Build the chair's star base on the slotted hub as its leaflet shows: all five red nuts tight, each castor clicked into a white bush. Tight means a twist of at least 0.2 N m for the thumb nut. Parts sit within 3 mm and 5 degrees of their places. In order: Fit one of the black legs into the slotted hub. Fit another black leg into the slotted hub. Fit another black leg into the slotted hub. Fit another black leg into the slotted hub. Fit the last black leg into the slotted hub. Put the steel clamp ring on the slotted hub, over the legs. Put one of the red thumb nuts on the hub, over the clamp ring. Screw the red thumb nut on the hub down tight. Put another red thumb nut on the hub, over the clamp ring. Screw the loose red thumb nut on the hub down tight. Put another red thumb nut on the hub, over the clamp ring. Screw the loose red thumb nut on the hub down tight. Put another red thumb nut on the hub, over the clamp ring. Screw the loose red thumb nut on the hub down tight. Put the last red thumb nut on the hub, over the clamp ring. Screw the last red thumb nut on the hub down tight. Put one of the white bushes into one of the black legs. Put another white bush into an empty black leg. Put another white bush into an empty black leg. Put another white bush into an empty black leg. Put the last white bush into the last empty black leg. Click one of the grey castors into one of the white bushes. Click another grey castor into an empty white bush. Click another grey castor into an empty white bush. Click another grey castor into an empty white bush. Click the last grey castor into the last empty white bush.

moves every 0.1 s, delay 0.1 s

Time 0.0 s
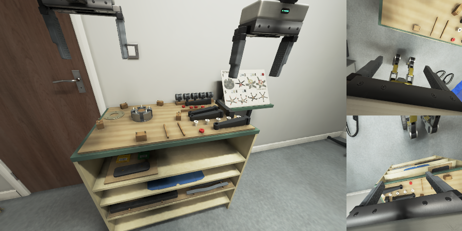C526 R550512324500600500403500477110e593483271 L457502324500600500597500523110e440482263 E487526

hold
R500498500 L500498500
R500493500e500493500 L500493500e500493500
R500486500e500485500 L500486500e499484499
R500480500e500480500 L500479500e500480500
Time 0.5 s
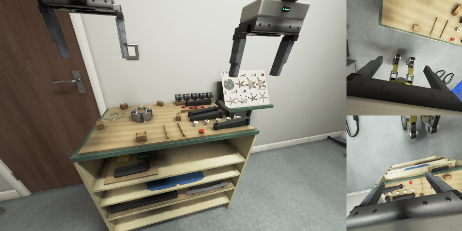C526 R550511324500600500403500477110e593483271 L457501324500600500597500523110e440482263 E487526

R500475500e498478500 L500475500e507479501
R500475500e498478500 L500475500e508478500
R500477500e499479500 L500477500e505478499
R500479500e500479500 L500479500e501479500
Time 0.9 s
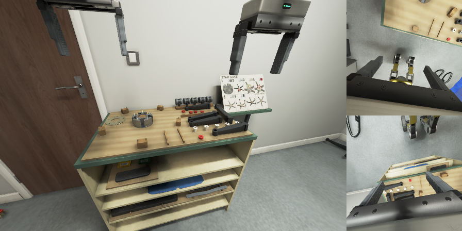C526 R550506323500600500403500477110e592480271 L457496323500600500597500523110e442479262 E487526

R500481500e500479500 L500480500e498480500
R500480500e500480500 L500480500e500479500
R500479500e500480500 L500479500e501479500
R500480500e500479500 L500480500e499479500
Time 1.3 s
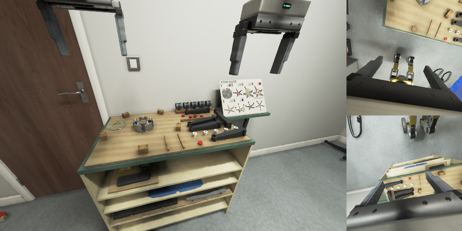C526 R549506325500600500403500477110e591478273 L456496325500600500597500523110e442477264 E487526

R500480500e500480500 L500480500e499480500
R500481500e501480500 L500481501e498481501
R500485500e503481500 L500485500e491481501
R500492500e503487500 L500492500e491486499
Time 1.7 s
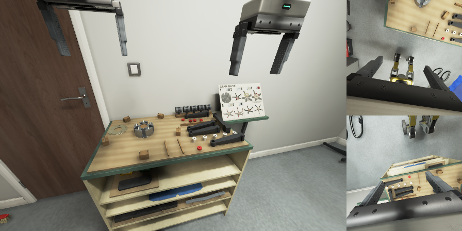C526 R548508323500600500403500477110e590479271 L454498323500600500597500523110e438479263 E487526

hold
hold
hold
hold
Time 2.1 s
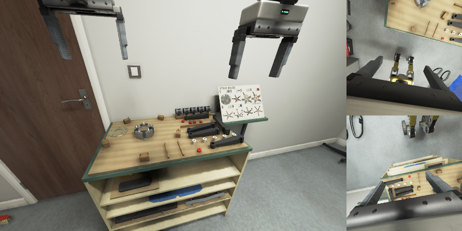C526 R551511326500600500402500478110e594481273 L458501327500600500597500522110e440480266 E487526

hold
B501500497
B505500490
B512500479
R501500501 B518499468
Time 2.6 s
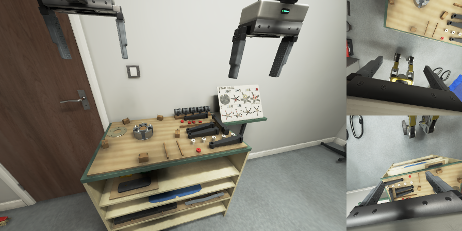C526 R552510326500600500402500479110e594481273 L459500328500600500598500521110e441480269 E487526

B523499457
L501500501 B528499448
B532499440
B536498434
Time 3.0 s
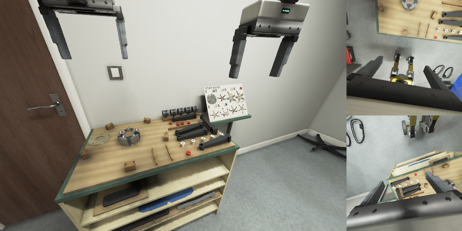C526 R552509323500600500402500481110e593480270 L459499327500600500598500519110e439478267 E487526

R501500500 L501500501 B538497429
B540497425
B541497422
B542497422
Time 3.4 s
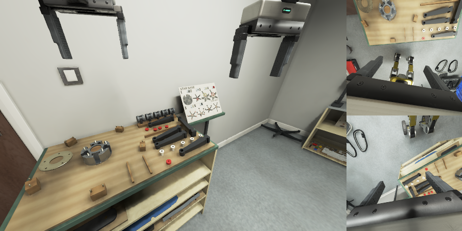C526 R559509324500600500401500483110e600480269 L466499330500600500599500517110e447479275 E487526

B541497424
B539497427
B536497431
B533498437
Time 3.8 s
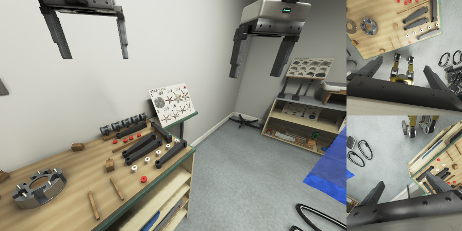C526 R552510326500600500402500483110e593481271 L459500332500600500598500518110e440480275 E487526

R500500500 B530499444
B525499453
B520499463
B514500474
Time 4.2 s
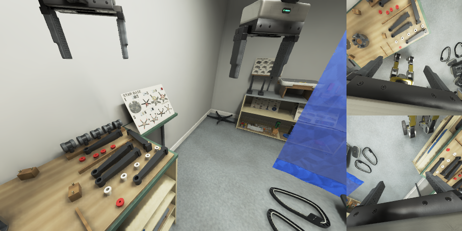C527 R552510325500600500402500481110e593481271 L459500329500600500598500519110e440480270 E487526

R499499499 L499500499 B508500484
L498500498 B503500495
R499500499 B500500504
B500500512
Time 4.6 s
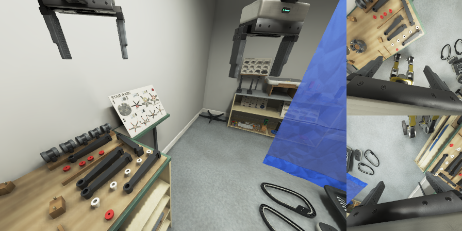C526 R549510324500600500403500478110e591481271 L455500324500600500597500523110e437479263 E487526

B500500520
B500500527
R499500501 L499500500 B500500533
B500500540
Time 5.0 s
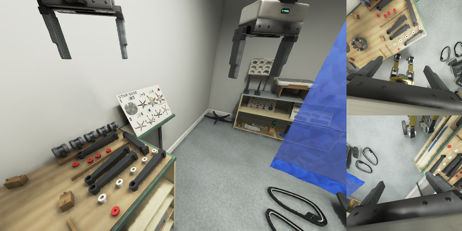C526 R547510324500600500403500477110e590481272 L454500324500600500597500523110e437479263 E487526

B500500547
L499500500 B501500552
B501500558
R499500500 B500500563
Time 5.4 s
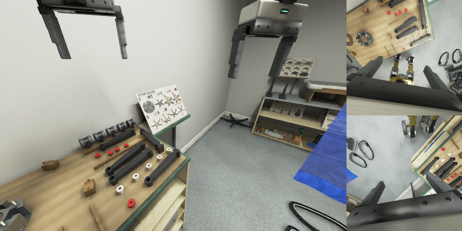C527 R549511326500600500403500476110e593481274 L456500324500600500597500525110e439480263 E487526

B499500568
B500500572
B500500575
B500500578
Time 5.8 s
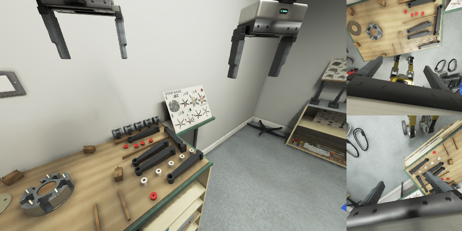C526 R544511324500600500403500475110e588482273 L451501322500600500597500525110e435480261 E487526

B500500580
L499500499 B500500582
B500500582
B500500583
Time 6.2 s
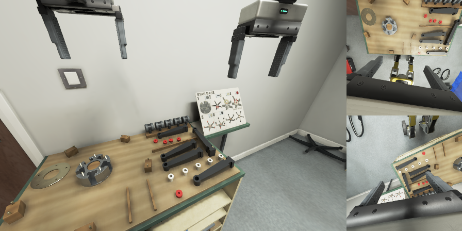C526 R546510325500600500404500473110e591481275 L453500321500600500596500527110e438479260 E487526

B500500582
B500500581
B500500580
B500500578
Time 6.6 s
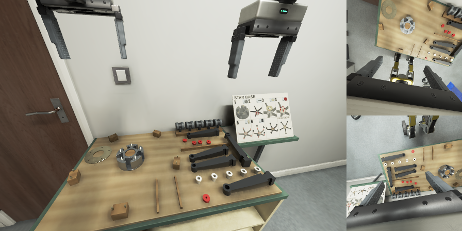C526 R542510328500600500404500472110e586481281 L449500322500600500596500529110e434480258 E487526

B500500574
B500500570
B500500566
B500500561
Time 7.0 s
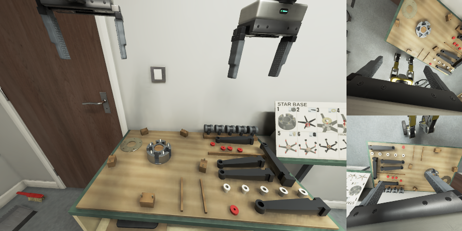C526 R546509325500600500403500475110e590480274 L453499323500600500597500525110e437479261 E487526

L501500500 B500500556
B500500551
B500500545
R501500500 B500500538
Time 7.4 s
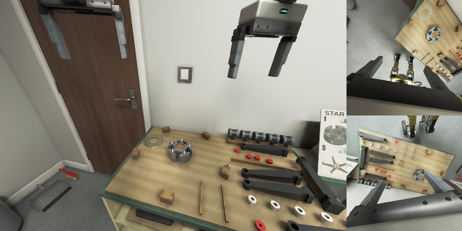C526 R544510325500600500403500475110e587480275 L451500323500600500597500525110e434479261 E487526

B500500531
B500500524
B500500517
R501500499 L501500501 B500500510
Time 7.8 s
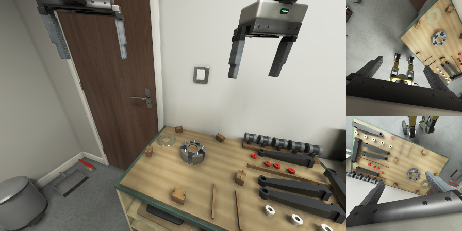C526 R548509323500600500403500477110e590480271 L454499323500600500597500523110e437479262 E487526

hold
L501500500
hold
hold
